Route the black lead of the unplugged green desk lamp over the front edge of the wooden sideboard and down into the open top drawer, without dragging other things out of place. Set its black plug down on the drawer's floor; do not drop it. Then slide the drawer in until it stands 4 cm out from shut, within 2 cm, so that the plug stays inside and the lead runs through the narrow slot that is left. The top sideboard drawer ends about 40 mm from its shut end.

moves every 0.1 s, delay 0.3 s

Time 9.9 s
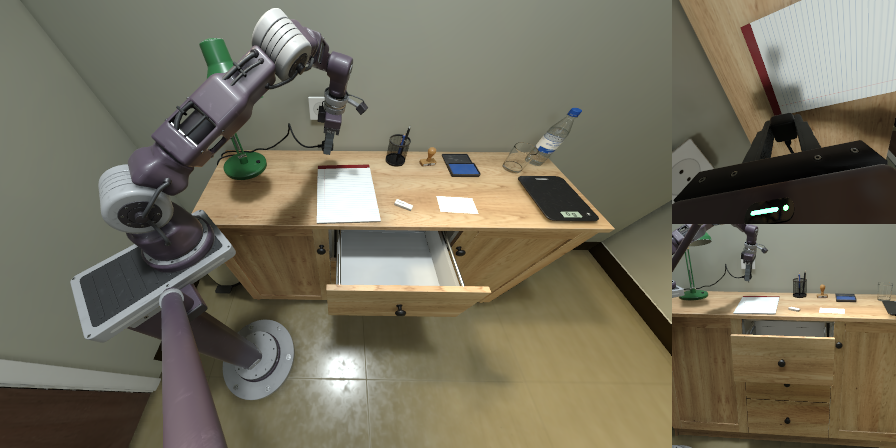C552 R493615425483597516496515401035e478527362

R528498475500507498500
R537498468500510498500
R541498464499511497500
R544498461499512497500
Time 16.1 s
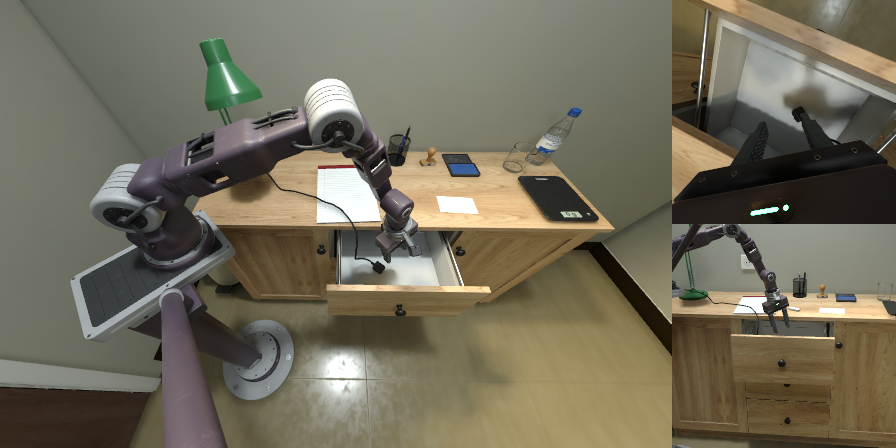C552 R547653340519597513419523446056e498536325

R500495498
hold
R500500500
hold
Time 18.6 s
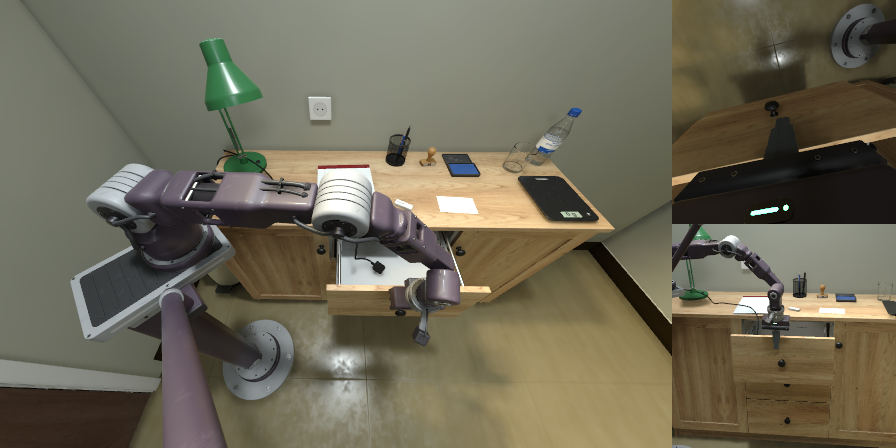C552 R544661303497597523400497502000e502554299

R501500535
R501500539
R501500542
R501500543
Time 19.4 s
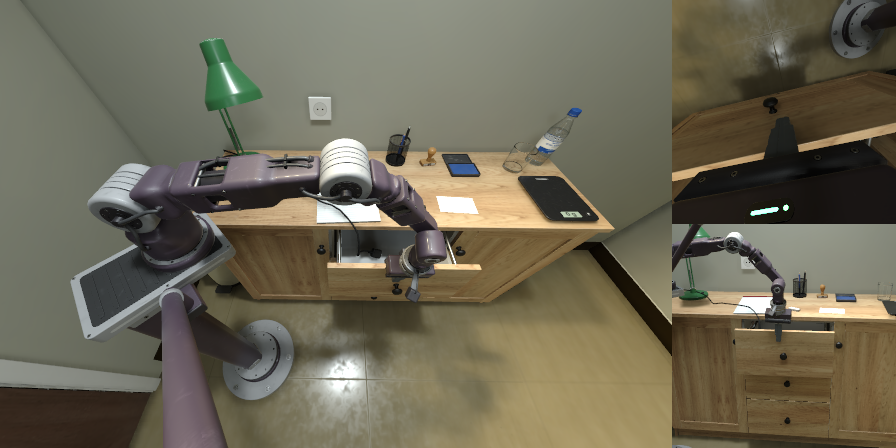C552 R545661323497598521400497502000e503552313

R501500538
R501500534
R501500528
R501500524
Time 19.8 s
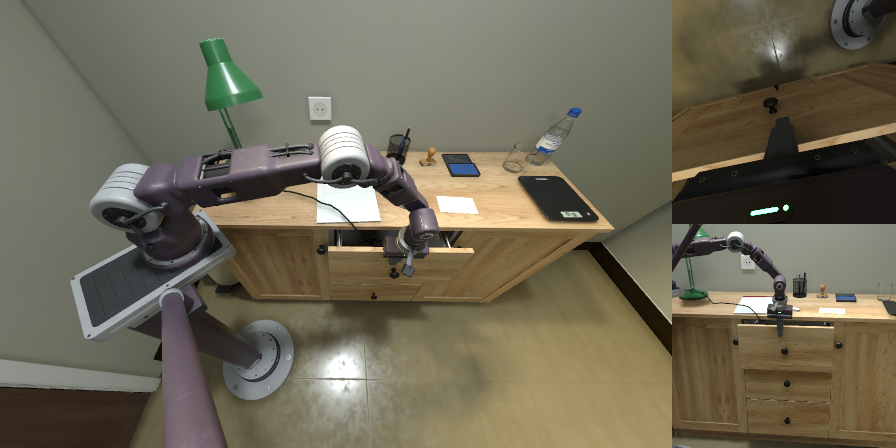C552 R545661339497598521400497502000e502552323

R501500521
R500500518
R500500513
hold
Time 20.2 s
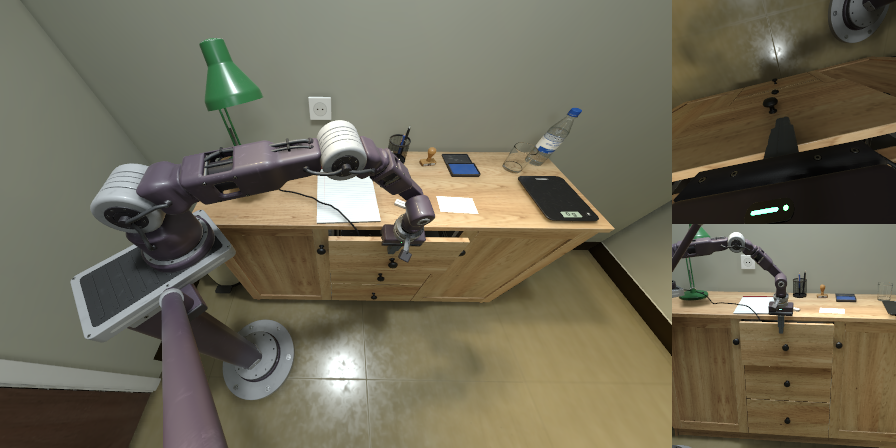C552 R545661348497598521400497502000e502553329

hold
hold
R500499495502500500540
R500497482501500500540
R500495461501500500540
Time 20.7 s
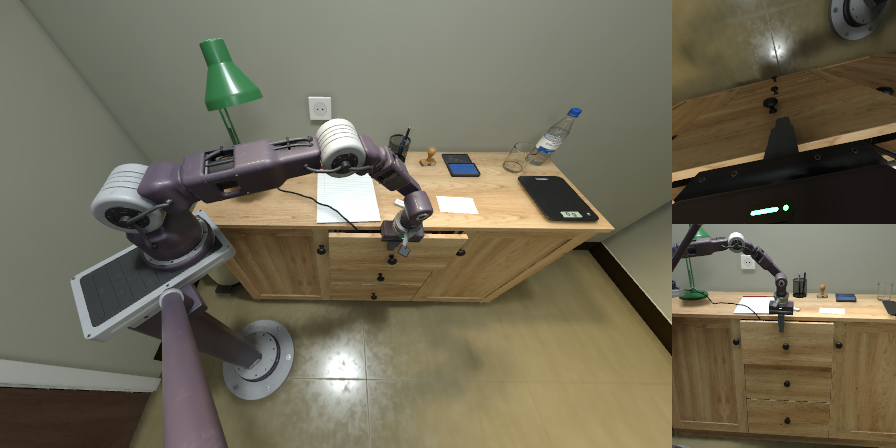C552 R545661350497598521400497502000e501554332

R500491449500500500540
R499483444500500500540
R499474447500500501540
R499466455500500501540
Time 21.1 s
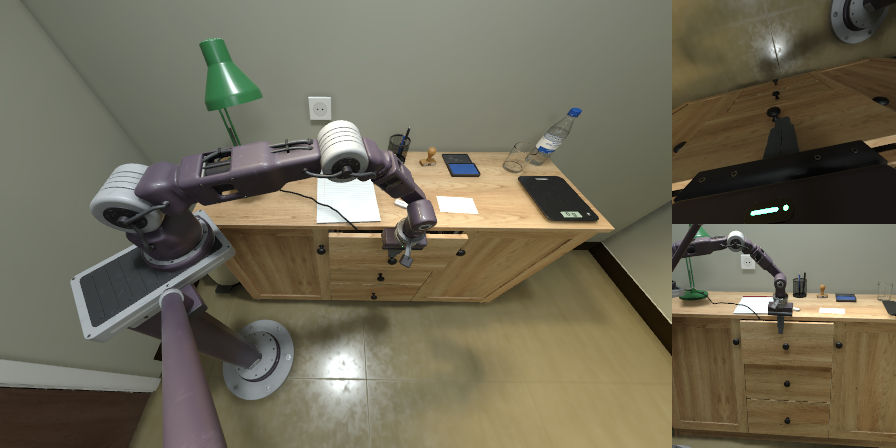C552 R545660340498597523400497502011e502552326

R499463461
R499470473
R500479482
R500489492
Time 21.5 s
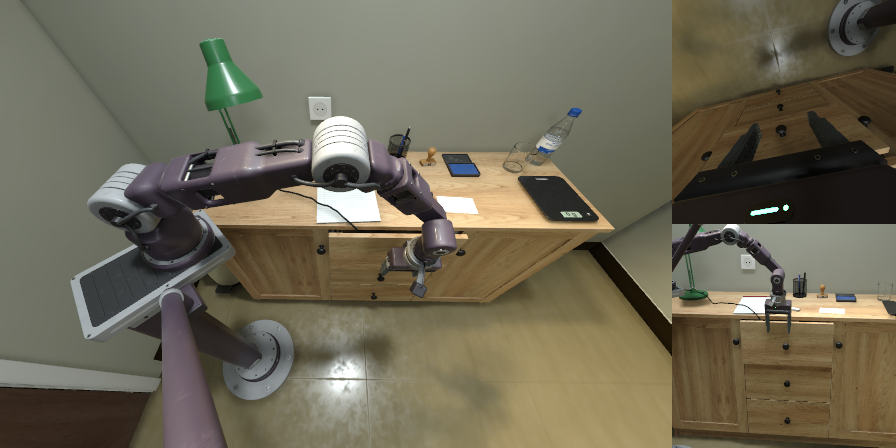C552 R545650322497597523400497502080e501543312

hold
hold
hold
hold
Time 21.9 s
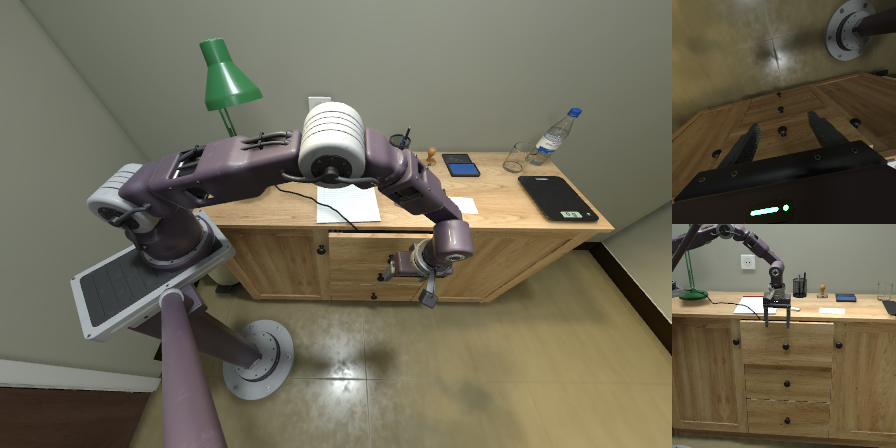C552 R544641314497597523400496502080e498537306

hold
hold
hold
hold
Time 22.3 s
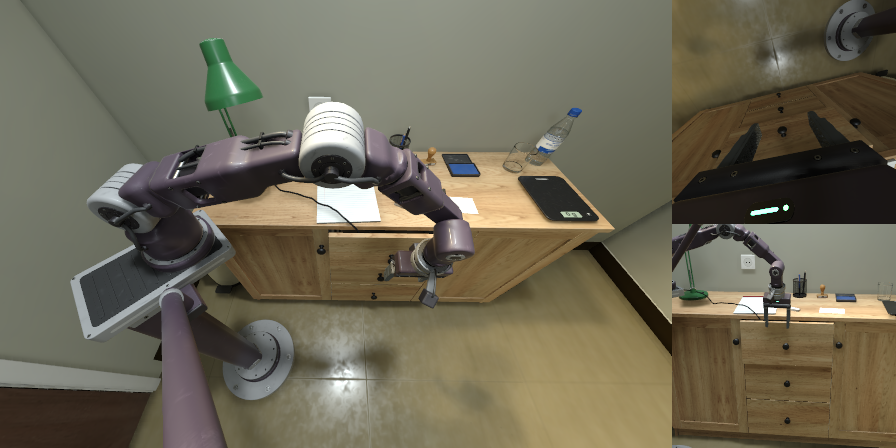C552 R544641314497597523400496502080e498537307

hold
hold
hold
hold
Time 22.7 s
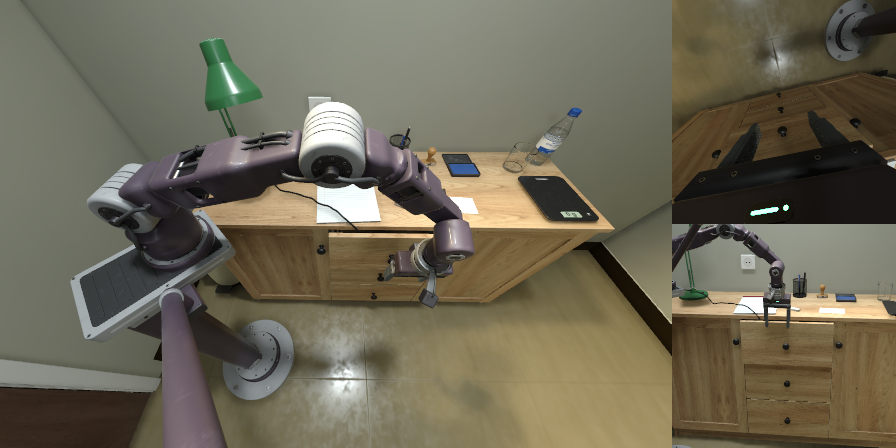C552 R544641314497597523400496502080e498537307

done
